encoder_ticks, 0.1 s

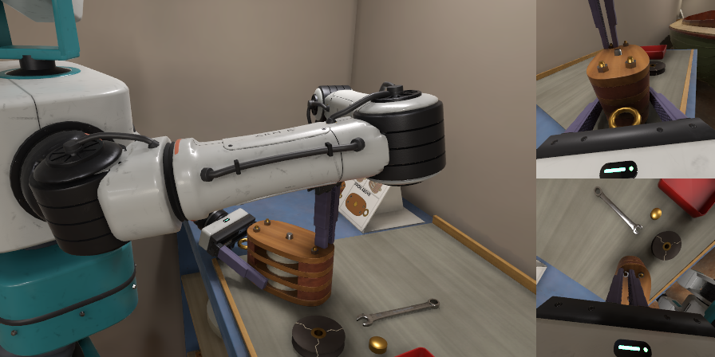R joints 102 34 -103 95 -81 83 138, 481 -148 132, 0 0 -100, -98 -20 0, 12. L joints 67 39 -110 101 -126 -11 7, 438 -59 34, 25 -92 -31, -97 -26 0, 98. Torso joints 388. Base. Camera -59 -652 552, 58 72 -38, 79 -62 1
3205,2430,881,3133,1127,2993,3622,12,2809,2487,792,3198,614,1924,2133,98,388,0,0,2048

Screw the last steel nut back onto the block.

3208,2430,878,3133,1129,2992,3747,0,2808,2486,792,3197,616,1925,2135,88,388,0,0,2048
